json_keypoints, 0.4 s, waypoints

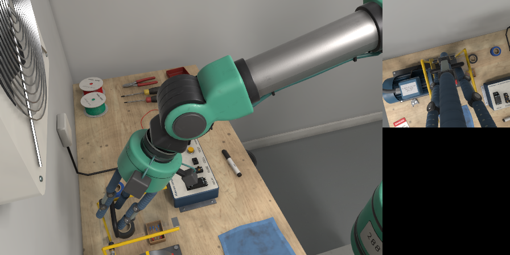R 889 -110 373, 49 -6 -87, 41 -86 30, 38. Camera 849 284 951, -22 -70 -68, -96 29 0
{"arm": {"points": [829.9, -102.3, 477.1, 877.1, -84.9, 364.3, 901.1, -135.2, 381.7]}}

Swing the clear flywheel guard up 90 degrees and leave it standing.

{"arm": {"points": [802.6, -99.2, 525.6, 839.1, -59.5, 405.1, 884.5, -154.0, 437.8]}}
